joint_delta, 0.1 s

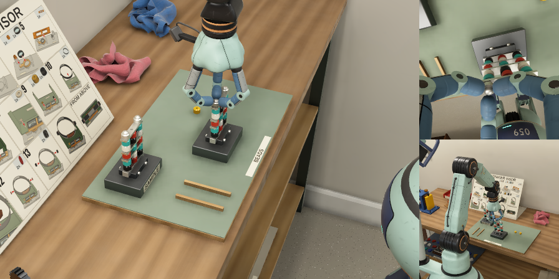R joints -4 15 115 -1 43 138, 416 28 129, -1 0 -100, -68 -73 1, 12, tips 0 -14 132, 12 7 132, -13 6 132. Torso joints 288. Base. Camera 112 955 815, 25 -74 -62, -94 -35 4

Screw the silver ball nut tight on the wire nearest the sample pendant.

R501501499502502204502t500500500i502501500m499500500 B500500500
